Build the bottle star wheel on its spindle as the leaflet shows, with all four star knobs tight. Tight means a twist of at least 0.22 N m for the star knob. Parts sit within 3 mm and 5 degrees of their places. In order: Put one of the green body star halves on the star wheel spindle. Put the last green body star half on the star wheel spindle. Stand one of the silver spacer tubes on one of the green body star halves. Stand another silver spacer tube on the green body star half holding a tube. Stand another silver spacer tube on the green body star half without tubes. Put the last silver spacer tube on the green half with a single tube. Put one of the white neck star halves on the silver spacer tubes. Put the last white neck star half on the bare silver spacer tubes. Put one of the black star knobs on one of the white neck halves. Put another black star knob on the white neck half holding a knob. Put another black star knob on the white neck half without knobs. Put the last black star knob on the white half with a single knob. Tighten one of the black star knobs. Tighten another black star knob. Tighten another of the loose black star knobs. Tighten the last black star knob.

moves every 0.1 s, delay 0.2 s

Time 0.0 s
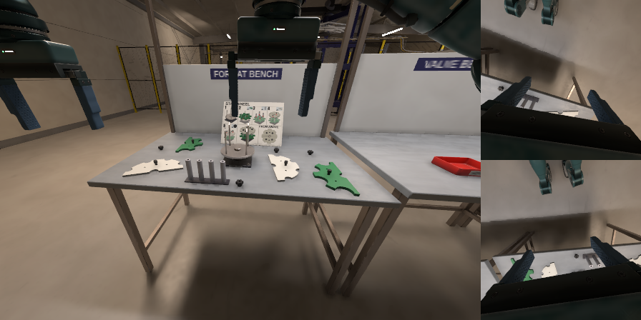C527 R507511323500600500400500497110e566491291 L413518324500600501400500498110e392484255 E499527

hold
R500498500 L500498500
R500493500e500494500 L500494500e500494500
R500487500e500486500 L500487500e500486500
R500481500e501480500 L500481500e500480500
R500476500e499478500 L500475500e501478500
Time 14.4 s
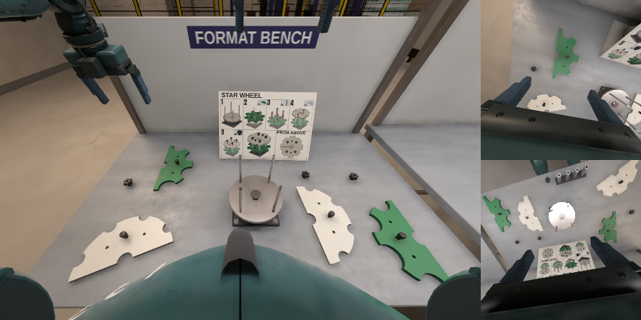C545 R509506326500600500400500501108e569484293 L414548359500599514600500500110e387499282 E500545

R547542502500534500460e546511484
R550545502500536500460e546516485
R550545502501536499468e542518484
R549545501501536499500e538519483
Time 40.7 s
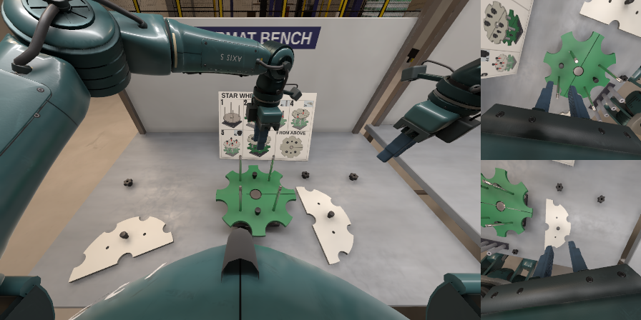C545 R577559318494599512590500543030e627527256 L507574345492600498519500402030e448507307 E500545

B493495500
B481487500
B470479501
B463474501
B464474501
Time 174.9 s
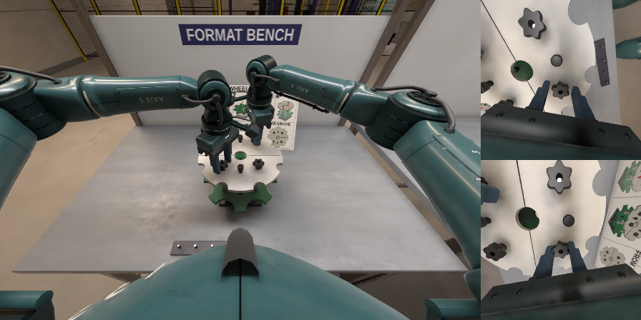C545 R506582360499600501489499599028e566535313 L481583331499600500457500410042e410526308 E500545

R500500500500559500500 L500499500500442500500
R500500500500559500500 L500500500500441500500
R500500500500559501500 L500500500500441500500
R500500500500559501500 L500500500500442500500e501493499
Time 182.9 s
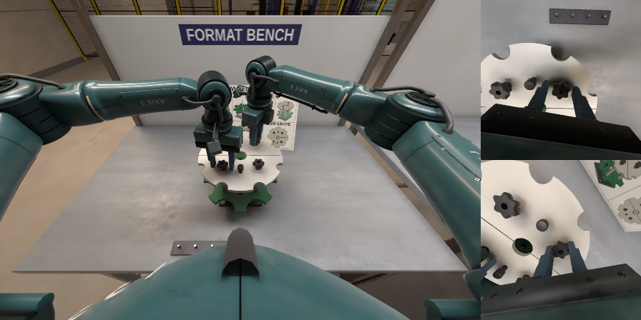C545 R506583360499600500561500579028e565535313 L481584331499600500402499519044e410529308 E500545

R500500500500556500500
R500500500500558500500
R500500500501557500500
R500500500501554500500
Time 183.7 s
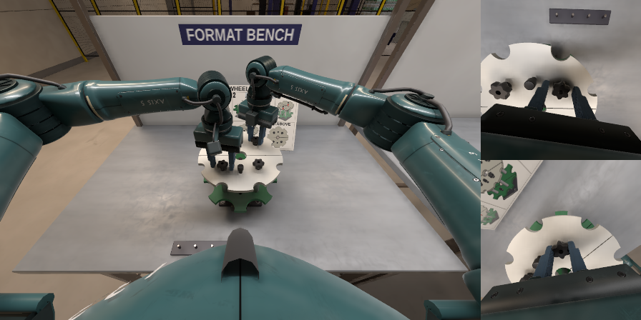C545 R506583360499600500579501438028e565536313 L481584331499600500402499519044e410529308 E500545

R500500500500529500500
R500500500500521500500
R500500500500511500500
hold
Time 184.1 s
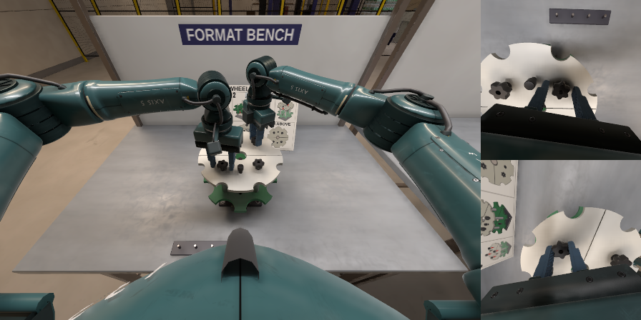C545 R506583360499600500541501409028e565536313 L481584331499600500402499519044e410529308 E500545

hold
R500500500500502500516
hold
hold
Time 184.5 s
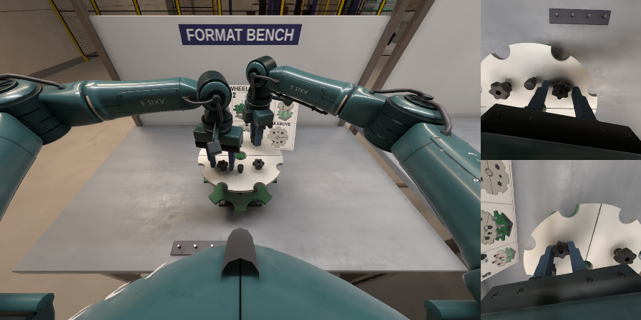C545 R506583360499600500534501406028e565536313 L481584331499600500402499519044e410529308 E500545

hold
hold
hold
R500488500 L500488500
R501477500500498500500 L500477501500498500500
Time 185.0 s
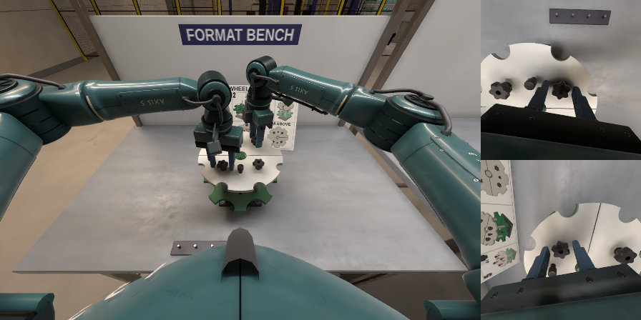C545 R506583360499600500532501405044e565536313 L481584331499600500402499519044e410529308 E500545

R504470498500488500500 L497471503500488500500e499482497
R508473494500475500500 L492473505500476500500
R512481492500462500500 L487481508499462500500
R514491490500453500500 L485490510499453500500
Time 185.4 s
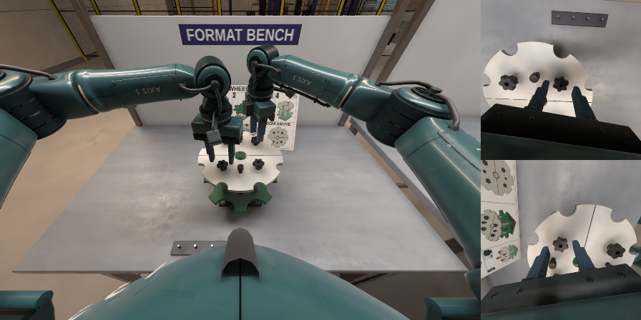C545 R507575360499600500538501408044e565532313 L480576331499600500401499513044e410525308 E500545

R517497489499448500500 L483497511500448500500
R518499489499446500500 L483499512500446500500
R517500489499446500500 L483500511500446500500e490494494
R516501489499446500500 L484500511500446500500
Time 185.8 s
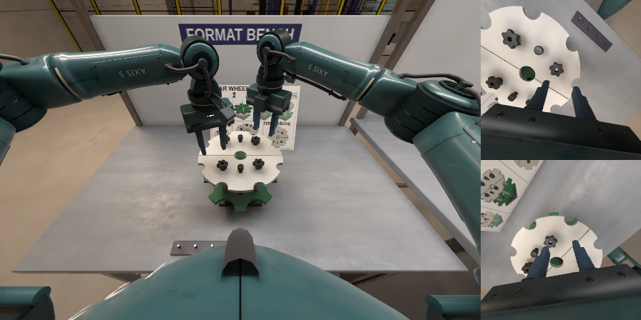C545 R513570356499600500586501448044e572530311 L474570335500600499412499452044e406521305 E500545

R514500489499446500500 L485500511500446500500
R513500488500446500500e517496493 L487500511500446500500
R510500489500447501500e514494494 L490500511500447500500
R508500489499446501500 L493499511500447500500
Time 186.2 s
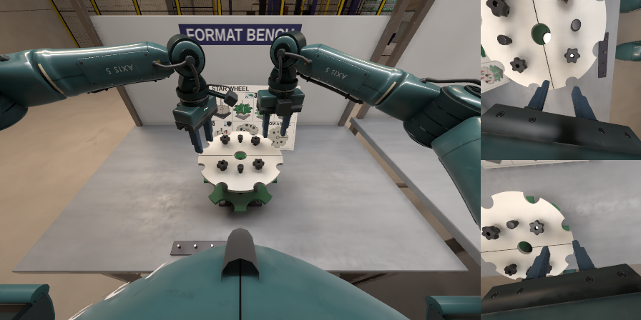C545 R519570352500600499597500523044e580531309 L467571339500600500471500404044e402519303 E500545

R505500489499446500500 L496500511500447500500
R502499489500446500500 L498500512500446500500e504493500
R499500489500447500500 L501500511500446500500
R497500489499446500500 L503499511500446500500
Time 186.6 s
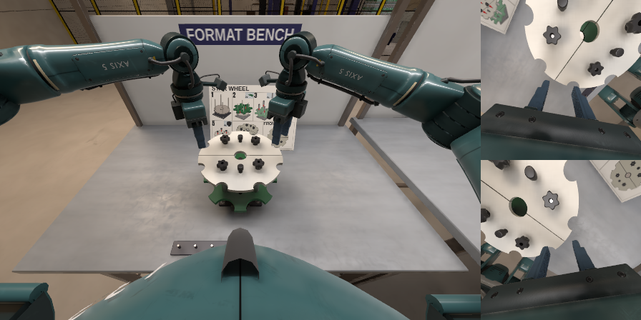C545 R523570347500600499553500585044e585530307 L464570344500600500546500411044e402518302 E500545

R494500489499446500500 L506500511500446500500
R491500489499447501500 L508500511500447500500
R489500489499446501500 L511500511500446500500
R487500490500447500500e495490502 L513500510500447500500e518492505
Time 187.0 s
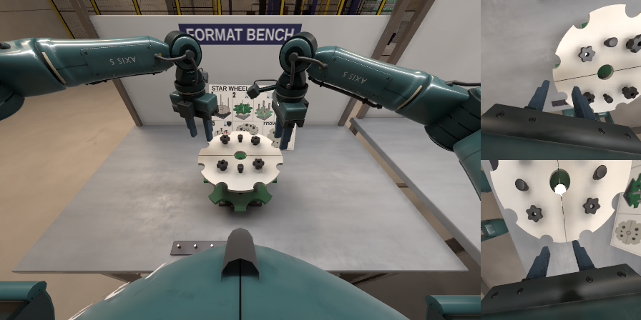C545 R522569342501600500479500598044e586531306 L465570349500600500595500469044e405515303 E500545

R484500490500447500500e494489502 L516500510499447500500
R483499489500446501500e492493503 L517499511500446500500
R483500489499446501500 L517500511500446500500
R484500490499448500500 L516500511500447500500
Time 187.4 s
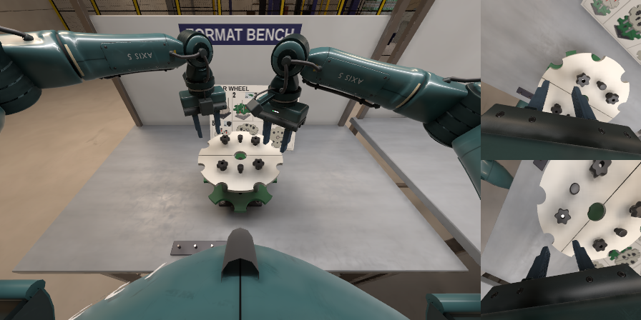C545 R516570338501600501417500555044e584529307 L471570353500600500590500544044e413513306 E500545

R484501490499451500500 L515500510500451499500
R486503491500457500500 L513502509500457499500
R490505493500468500500 L510505507500468500500
R493507496500478500500 L507507504500478500500
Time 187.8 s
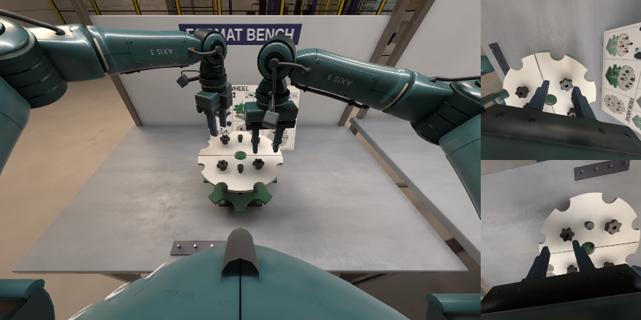C545 R510570333500600500401500484044e580529309 L477570358500600500535500594044e422511308 E500545

R496505498499488500500 L504506502500488500500
hold
R500500500
hold
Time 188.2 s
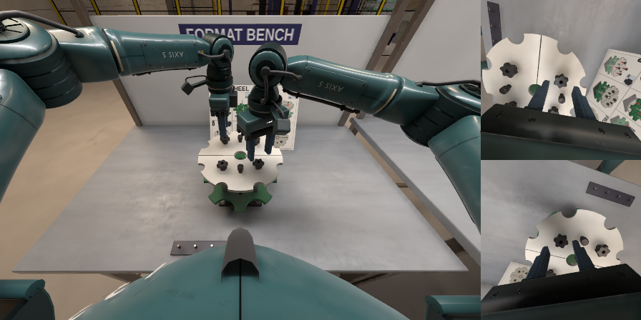C545 R506572331500600500413500450044e577531310 L481572360500600500501500600044e426512309 E500545

hold
hold
R501510500501500501500 L500509500
R501519499 L500519499500500501500
R501524499 L500524499
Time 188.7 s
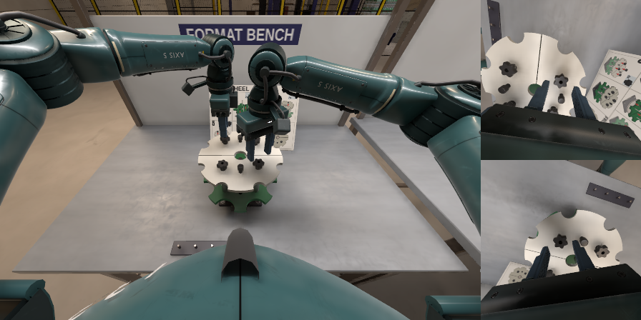C545 R506572331500600500413500450044e577531310 L481573360500600500500500600044e426512309 E500545

R500521500 L500521500
R500513500 L499513500
hold
L500500500
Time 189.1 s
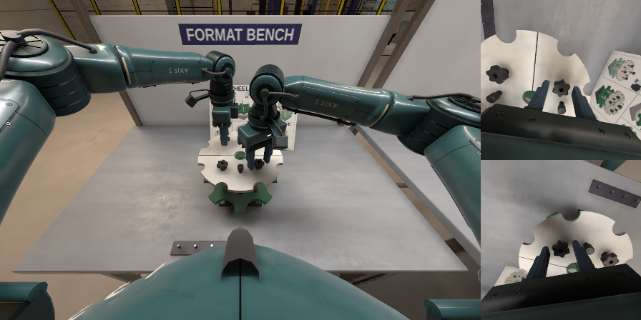C545 R506581331499600500413500450044e579535310 L481582360499600500500500600044e426516310 E500545

hold
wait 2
R500500500500500500503 L500500500500500500460
L500500500500500500460
R500500500500500500495 L500500500500500500460
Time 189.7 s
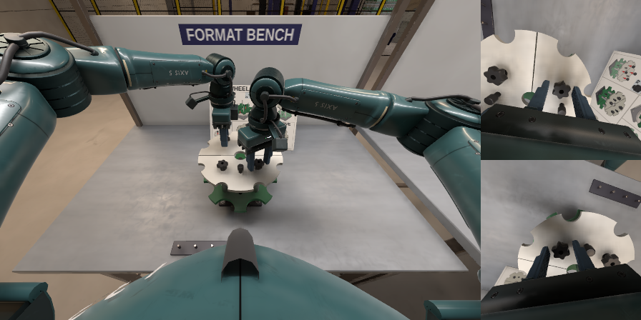C545 R507581331499600500413500450045e579536310 L481582360499600500500500600044e426516310 E500545

hold
R500500500
hold
L500500499499512500500
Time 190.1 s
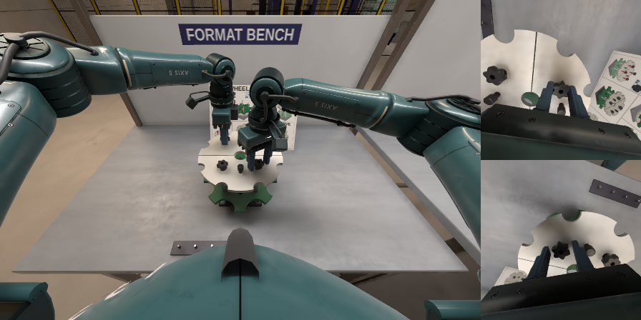C545 R507581331499600500413500450042e579536310 L481582360499600500500500600029e426516310 E500545

L500500499499534500500
L500500499499550500500
L500500499499556500500
L500500499499556500500
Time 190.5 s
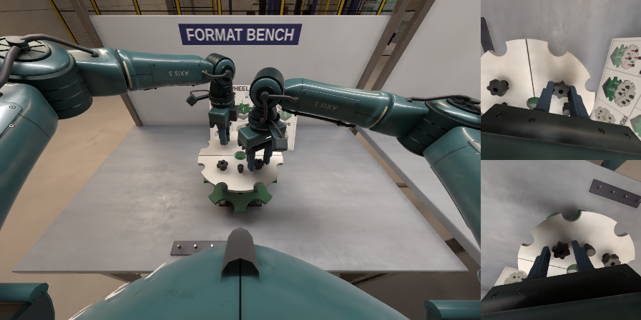C545 R507582331499600500413500450042e579536310 L481582360499600500530500595028e426517310 E500545

L500500499499556500500
L500500499500557500500
L500500499500556500500e500502501
L500500499500556501500
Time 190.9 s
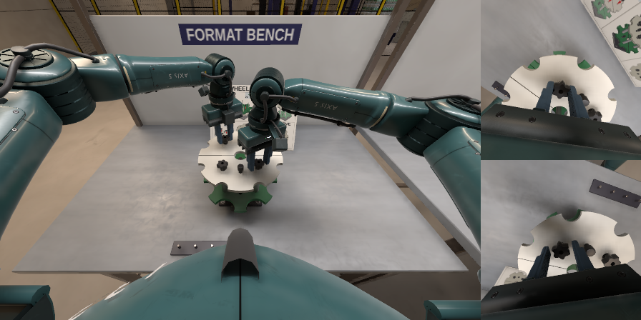C545 R507582331499600500413500450042e579536310 L481582360500600500590500544028e425520311 E500545

L500500499500556501500
L500500499500556501500
L500500499500557500500
L500500499500556500500
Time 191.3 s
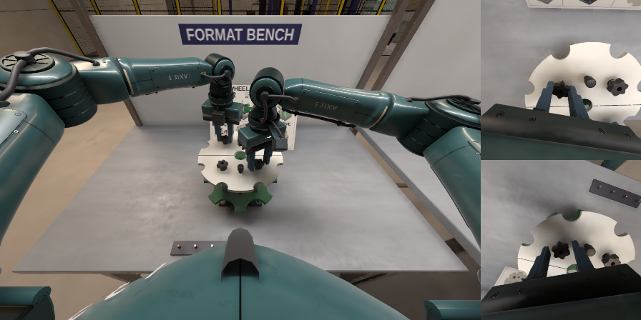C545 R507582331499600500413500450042e579536310 L481582360500600500594500466028e424521311 E500545

L500500499500556501500
L500500499500557501500
L501500499500557500500
L500500499500555500500
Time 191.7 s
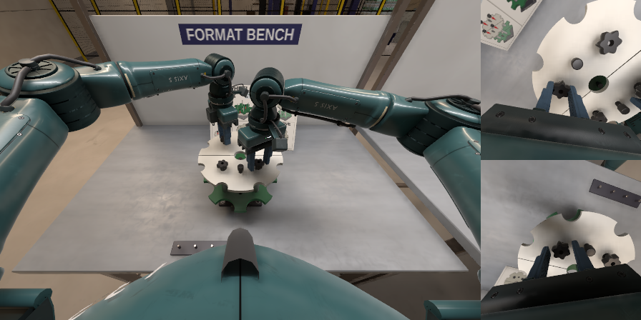C545 R507582331499600500413500450042e579536309 L480582360500600500540500408028e424524311 E500545

L501500499500555500500
L501500499500557500500
L501500499500557500500e499500499
L501500499500556500500
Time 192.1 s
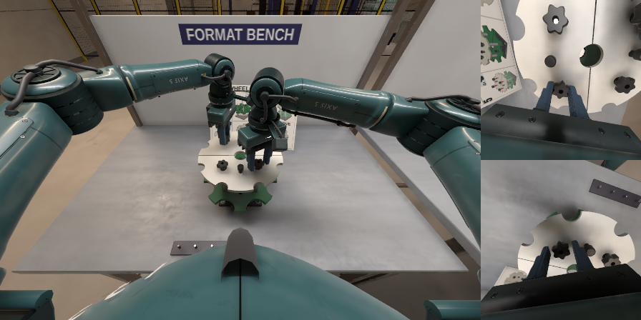C545 R507582331499600500413500450042e579536310 L480582360499600499462499407028e424526311 E500545

L501500499500556500500
L500500499500556500500
L500500499500557500500
L500500499500551500500
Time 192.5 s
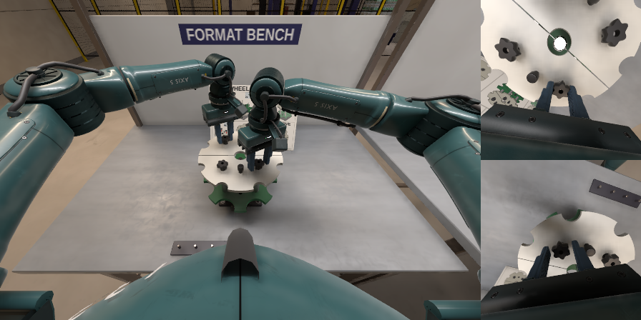C545 R507582331499600500413500450042e579536310 L481582360499600499407499463028e424526312 E500545

L500500499500541500500
L500500499500528500500
L500500499500513500500
hold
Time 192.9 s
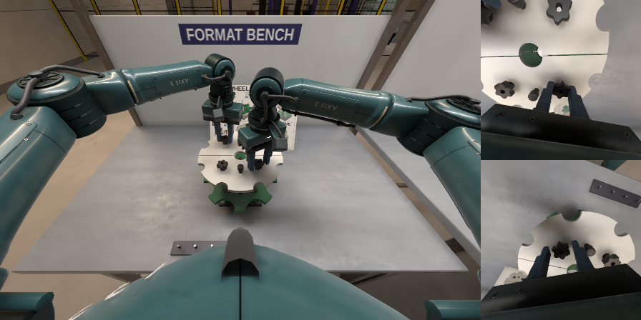C545 R507582331499600500413500450042e579536310 L480582360499600500404499529028e424527312 E500545

hold
R500500500500500500460 L500500499500500500514
R500500500500500500460
R500500500500500500463
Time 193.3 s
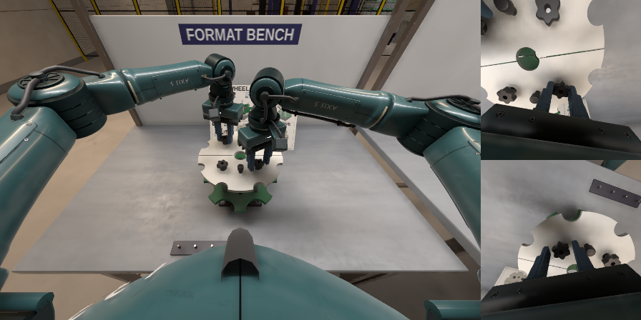C545 R507582331499600500413500450042e579536310 L480582360499600500406499535029e424528312 E500545

hold
hold
hold
R500500500500512500500 L500500500500487500500
R500500500500532500500 L500500500500465500500
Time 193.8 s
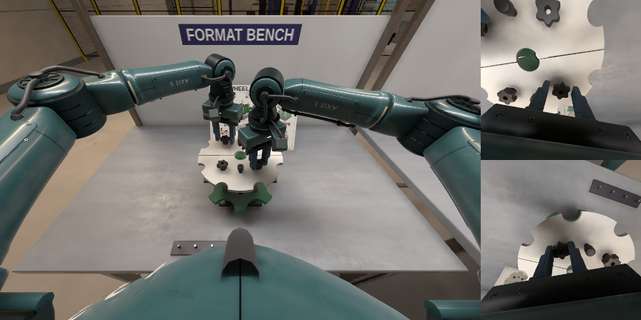C545 R507582331499600500413500450028e579536310 L481582360499600500406499535042e424528312 E500545

R500500500501548500500 L500500500500448500500
R500500500501554500500 L501500500500443500500
R500500500500555500500 L501500500500442500500e499494498
R500500500500555500500 L500500500500442500500
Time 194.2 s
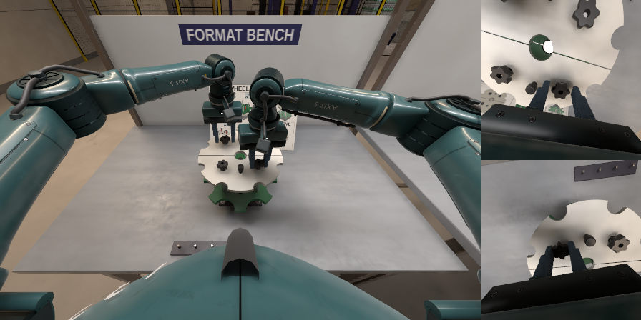C545 R506582331499600500400499497028e579536310 L480582360499600499401499483042e424527312 E500545

R501500500501554500500 L500500500500442500500
R501500500501554500500e502495499 L500500500500442500500
R501500500500555500500 L500500500501442500500
R501500500500555500500 L500499500501442500500
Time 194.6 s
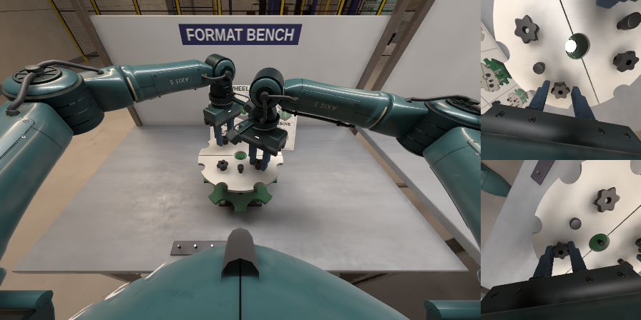C545 R506582331499600500427499568028e579536310 L481582360499600499446499416042e424526312 E500545

R501500500501554500500 L500499500500442500500
R501500500500555500500 L500500500500442500500
R501500500500555500500 L501501500500442500500e501493499
R501500499500554500500 L501500500500442500500
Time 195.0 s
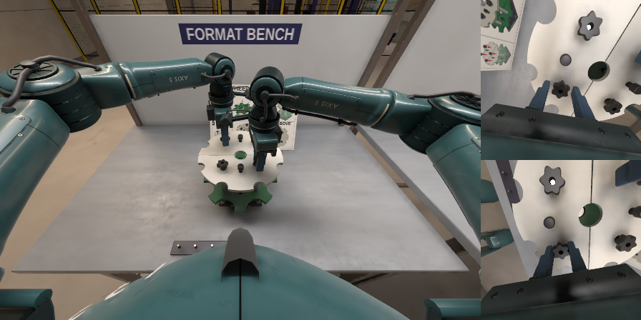C545 R506581331499600500496500600028e579534310 L481582360499600500526500404042e424524311 E500545

R501500499500554500500 L500499500500442500500
R501500499500555500500 L500500500500442500500
R501500499500555500500 L500500500500442500500
R501500499500555500500 L500500499500442500500
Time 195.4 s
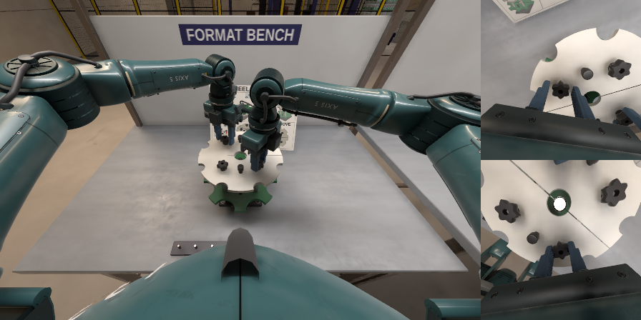C545 R506582331499600501568500573028e579535309 L481582360499600499589500455042e424522311 E500545

R501500499500555500500 L500500499500442500500
R501500499500554500500 L500499500500442500500
R501500499500554500500 L500499500500442500500
R501500499500555500500 L501500500500441500500
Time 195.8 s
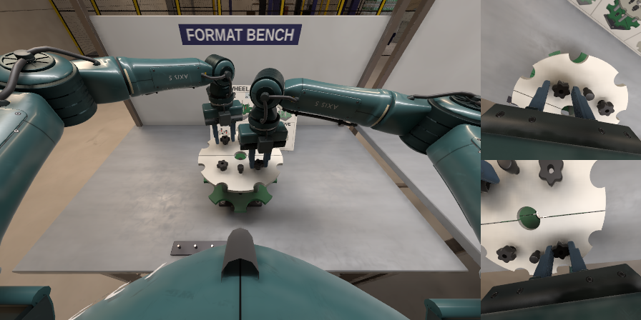C545 R506582331499600501600501504028e579535309 L480583360500600499594501535042e425521311 E500545

R500500499500555500500 L501500499500442500500e504491499
R500500499500554500500 L500500500500443501500
R500500499500550500500 L500499500500447500500
R500500499500541500500 L500500500500458500500
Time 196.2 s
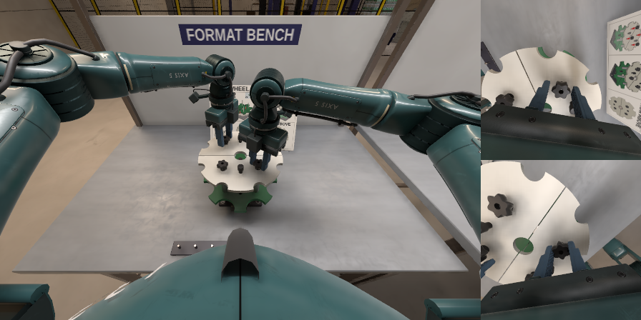C545 R507582331499600501573501432028e579534309 L481582360499600500536500593042e425518310 E500545

R500500499500528500500 L499500500500472500500
R500500499500513500500 L500500500500487500500
R500500499500503500500
hold
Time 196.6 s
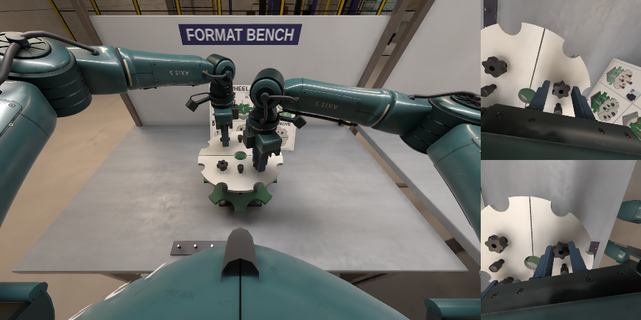C545 R507582331499600501531501405028e579534309 L481583360499600500484500599042e426516310 E500545

L500500499500500500500
hold
L500499500
R500500499500500500515 L500499500500500500460
R500500499500500500514 L500500500500500500460
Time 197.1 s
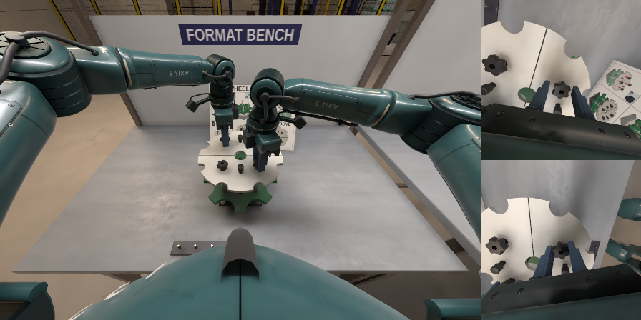C545 R507582331499600501530501404028e579534309 L481583360499600500483500599042e426516310 E500545

L500500500500500500460
hold
hold
hold
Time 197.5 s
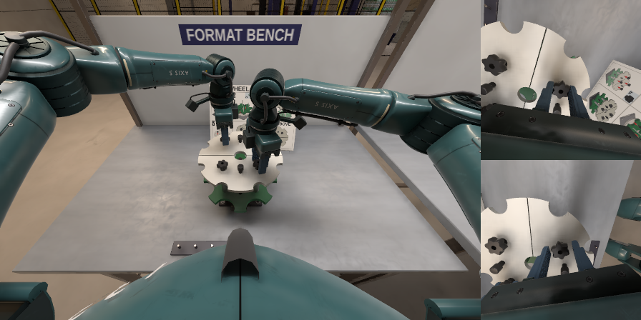C545 R507582331499600501529501404042e579534310 L480582360499600500483500599029e426516310 E500545

R500500500500487500500 L500500499500513500500
R500500500500465500500 L500500499500535500500
R500500500500448500500 L500500499499551500500
R500500500500442500500e499497500 L500500499500558500500
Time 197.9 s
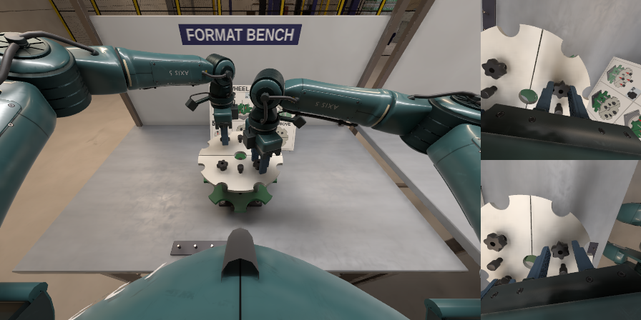C545 R507582331499600501541501409042e579534309 L480582360499600500496500600028e426516310 E500545

R500500500500442500500 L500500499500559500500
R500499500500443500500 L500500499499558500500
R500499500500442500500 L500500499500558500500e500502502
R500500500500442500500 L500500499500557500500
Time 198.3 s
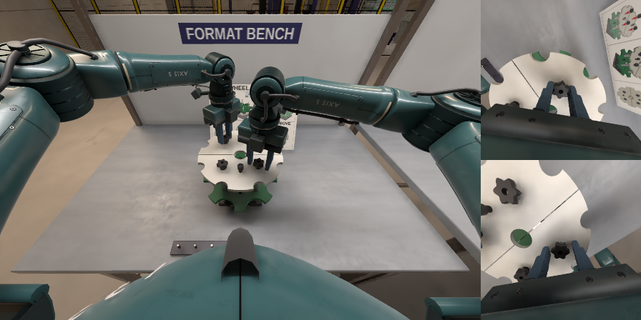C545 R507581331499600501595501468042e579533309 L480582360499600500570501571028e425518310 E500545

R500500500500442500500 L500500499500558500500
R500500499500442500500 L500500499500558500500
R500500500500442500500 L500500499500559501500
R500500500500442500500 L500500499500558500500
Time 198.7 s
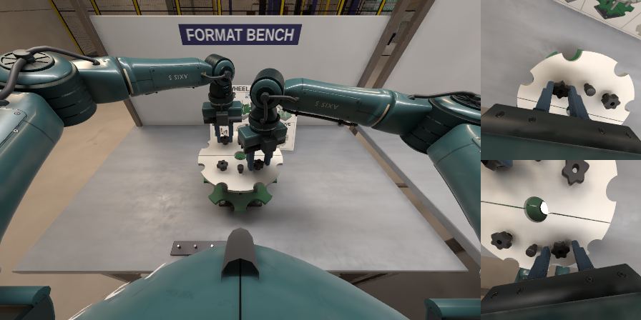C545 R507582331499600500587500549042e579534309 L480582360500600500600500496028e424521311 E500545

R500500500500442500500 L500500499500558500500
R500500499500442500500 L500500499500558500500
R499500499500441500500 L500501499500559500500
R500500500500442500500 L500501499500558500500
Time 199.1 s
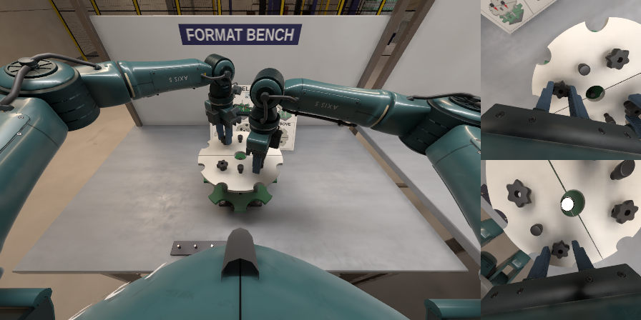C545 R507582331499600500522500597042e579535309 L480582360500600500564500423028e424523311 E500545

R500500500500442500500 L500501499500558500500
R500500500500442500500 L500500499500558500500
R500499500500441500500 L500500499500559500500
R500499500500442500500 L501500499500558500500
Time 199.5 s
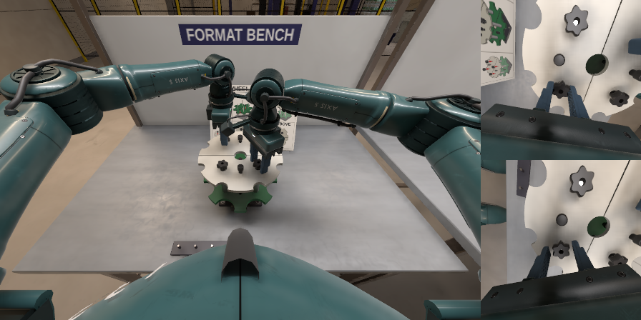C545 R507582331499600501443499582042e579536309 L480582360499600500486500401028e424525311 E500545

R500500500500442500500 L501500499500559500500e499500499
R500500499500442500500 L500501499500559500500
R500500499500441500500 L500501499500559500500
R500500500500441500500 L500501499500559500500
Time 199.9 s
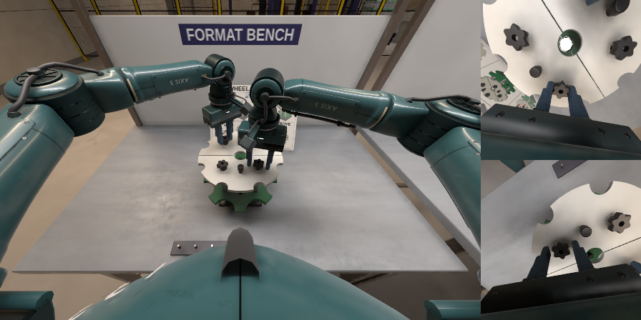C545 R507582331499600501401499514042e579536309 L480582360499600500418499443028e424526312 E500545

R500500500500448500500 L500501499500552500500
R500500500500458500500 L500500499500542500500
R500500500500472500500 L500500499500528500500
hold
